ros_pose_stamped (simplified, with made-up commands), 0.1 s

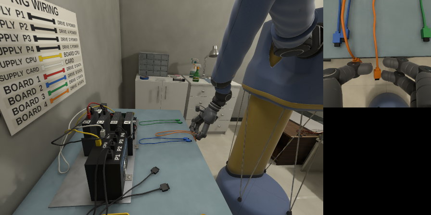R 141 -646 783, 2 -41 -91, -100 4 -4, 18, tips 0 -20 158, 15 20 160, -15 19 160. Base. Camera 787 -901 1231, -91 9 -41, 7 100 7
pose: {position: {x: 0.1413, y: -0.6464, z: 0.7826}, orientation: {x: 0.673, y: -0.709, z: 0.157, w: 0.137}}
gripper: {position: 0.0176}
thumb: {thumb_x: 0.0000, thumb_y: -0.0204, thumb_z: 0.1582}
index: {index_x: 0.0152, index_y: 0.0204, index_z: 0.1601}
middle: {middle_x: -0.0152, middle_y: 0.0191, middle_z: 0.1599}
base: {forward: 0.0000, left: 0.0000, turn_left: 0.000}

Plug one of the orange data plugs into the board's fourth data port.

pose: {position: {x: 0.1413, y: -0.6476, z: 0.7821}, orientation: {x: 0.674, y: -0.709, z: 0.156, w: 0.136}}
gripper: {position: 0.0108}
thumb: {thumb_x: 0.0000, thumb_y: -0.0174, thumb_z: 0.1582}
index: {index_x: 0.0152, index_y: 0.0154, index_z: 0.1601}
middle: {middle_x: -0.0152, middle_y: 0.0141, middle_z: 0.1599}
